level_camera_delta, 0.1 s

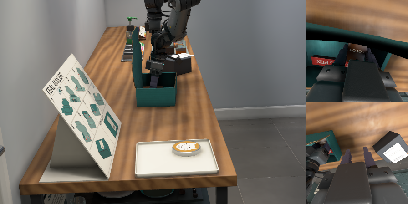R -7 444 2102, 0 100 0, 7 0 100, 40. L -27 580 1924, -21 98 2, 8 0 100, 54. Base. Camera 607, -2 32 95, 100 5 0

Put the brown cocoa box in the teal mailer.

R500500500 L499504499500500500512 B500500500
